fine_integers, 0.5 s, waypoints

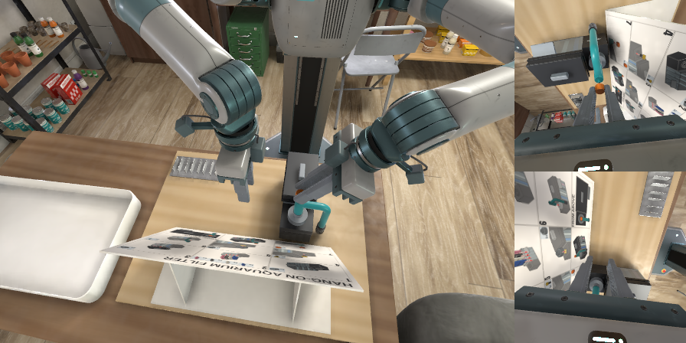R 682 -130 197, 1 1 -100, -100 3 -1, 34. L 682 -9 209, 0 -52 -85, 100 -1 0, 20. Base. Camera 968 -35 696, -55 -13 -82, -16 99 -5
68153,-13023,19733,-21805,22477,-36,3362,68189,-878,20920,19229,18963,-5421,1962,0,0,0

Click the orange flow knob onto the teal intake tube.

68122,-13115,19820,-21836,22475,67,3362,68151,-823,19442,19294,18977,-5348,0,18,20,-1
